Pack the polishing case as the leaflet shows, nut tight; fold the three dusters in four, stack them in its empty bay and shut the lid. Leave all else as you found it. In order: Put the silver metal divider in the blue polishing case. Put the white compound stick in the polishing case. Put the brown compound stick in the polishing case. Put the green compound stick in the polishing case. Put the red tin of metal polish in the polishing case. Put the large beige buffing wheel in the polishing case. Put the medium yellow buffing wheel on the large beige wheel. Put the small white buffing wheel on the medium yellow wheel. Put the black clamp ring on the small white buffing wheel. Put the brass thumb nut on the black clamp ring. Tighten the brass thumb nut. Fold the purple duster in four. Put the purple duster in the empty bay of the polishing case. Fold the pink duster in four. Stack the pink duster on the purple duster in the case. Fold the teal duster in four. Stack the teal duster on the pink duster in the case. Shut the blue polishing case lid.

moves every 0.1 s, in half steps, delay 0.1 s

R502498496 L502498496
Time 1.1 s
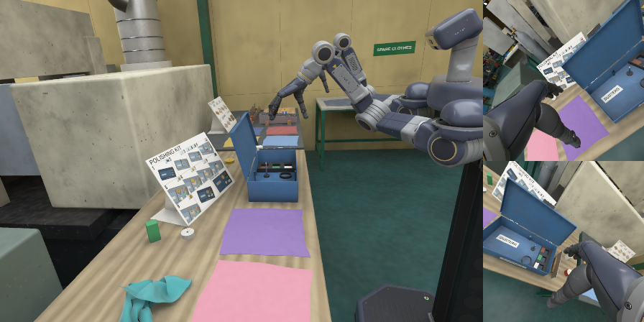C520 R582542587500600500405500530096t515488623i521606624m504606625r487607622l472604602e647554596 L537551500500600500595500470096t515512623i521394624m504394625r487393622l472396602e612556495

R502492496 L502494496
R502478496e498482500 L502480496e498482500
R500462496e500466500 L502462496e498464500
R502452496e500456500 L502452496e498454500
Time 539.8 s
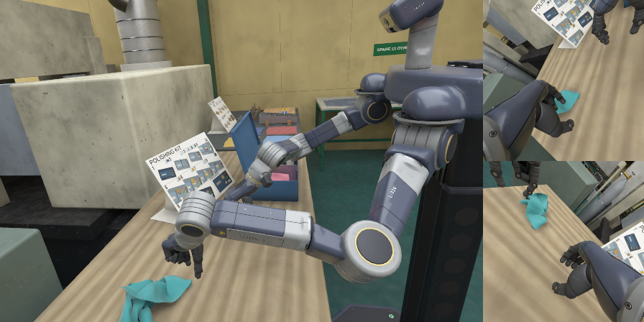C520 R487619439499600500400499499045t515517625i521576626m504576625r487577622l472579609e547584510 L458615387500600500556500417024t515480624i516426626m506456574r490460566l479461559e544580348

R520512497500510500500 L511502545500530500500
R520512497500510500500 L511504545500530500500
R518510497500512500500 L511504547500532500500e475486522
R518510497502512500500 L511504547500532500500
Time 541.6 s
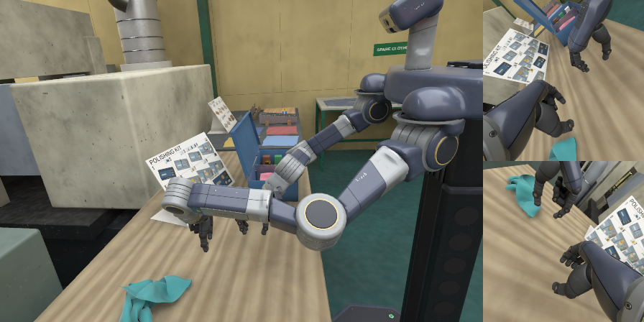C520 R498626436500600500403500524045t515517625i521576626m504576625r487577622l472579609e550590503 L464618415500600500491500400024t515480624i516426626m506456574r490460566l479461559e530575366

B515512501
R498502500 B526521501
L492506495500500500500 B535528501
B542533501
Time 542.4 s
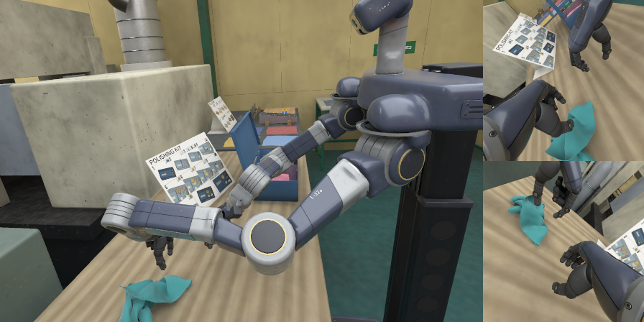C520 R469627420500600500403500523045t515517625i521576626m504576625r487577622l472579609e521590487 L435619399500600500492500400024t515480624i516426626m506456574r490460566l479461559e501575350

B538529501
B529523500
B519516500
B509507501
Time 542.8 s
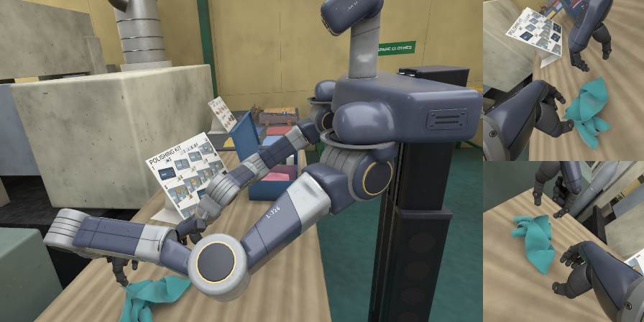C520 R450627409500600500403500523045t515517625i521576626m504576625r487577622l472579609e502591477 L416619388500600500492500400024t515480624i516426626m506456574r490460566l479461559e483575340

hold
hold
hold
hold
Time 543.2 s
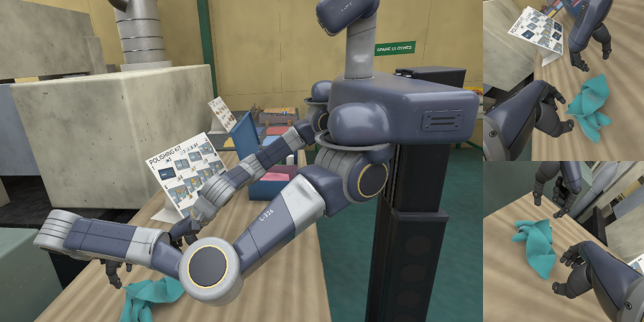C520 R448626408499600500403499523045t515517625i521576626m504576625r487577622l472579609e499591476 L415618387500600500492500400024t515480624i516426626m506456574r490460566l479461559e481576338

L498502498
hold
hold
hold
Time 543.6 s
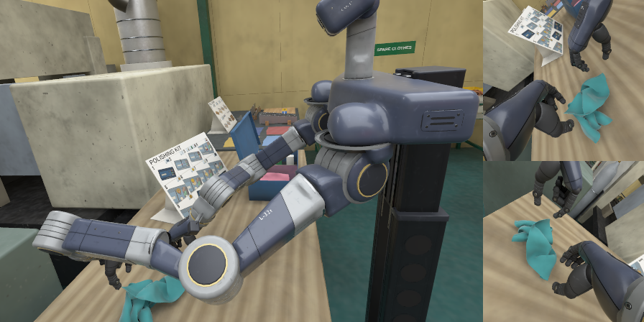C520 R448627408500600500403500523045t515517625i521576626m504576625r487577622l472579609e499590475 L414619387500600500493500400024t515480624i516426626m506456574r490460566l479461559e481575338

hold
R500502500 L502500502t500497500i499503500
R500504498 L502504502t500495499i500505499r500500499
R500506498 L502506502500502500500t501486498i501514497m500500498r500500497l500499498
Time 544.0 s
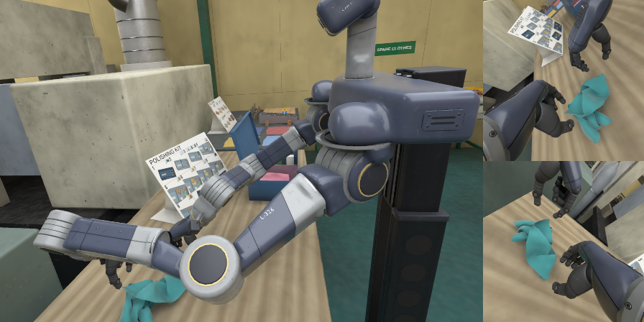C520 R448627408500600500403500523045t515517625i521576626m504576625r487577622l472579609e499590475 L414619387500600500493500400023t515480624i515427626m506456574r490460566l479461559e481575338

R498508498 L502506502t500496499i500505499m500500499r500500499l500499500
R498510496 L502506504500502500500t501491498i501510498m500500498r500500498l500500499
R498512494 L500508504500502500500t499506501i499493501m500500501r500500502l500500501
R496514494 L500512504500504500500
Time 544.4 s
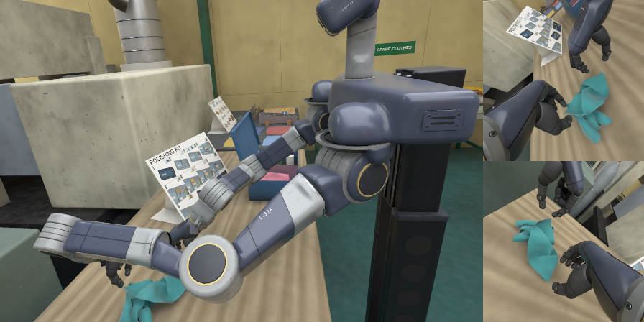C520 R447629407500600500403500523045t515517625i521576626m504576625r487577622l472579609e499591474 L414620387500600500491500400010t516471623i516436624m506456573r490460565l479460559e480576339

R496516494 L500512504500504502500m500500502l500500501
R497516492 L502512504
R496514494500502502500 L502512504500502500500
R496514494 L500512504500504500500
